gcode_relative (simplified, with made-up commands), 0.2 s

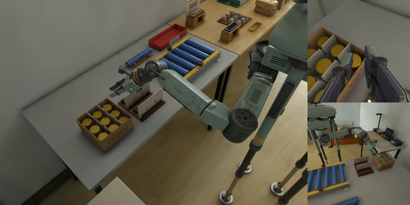R 686 469 166, 68 40 -62, 51 -86 0, 20. Base. Camera 66 881 880, 46 -49 -74, -76 -65 -4

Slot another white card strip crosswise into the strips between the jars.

G91 G1 X-1.6 Y-28.1 Z0.3 A0.3 B0.0 C11.8 S19.7
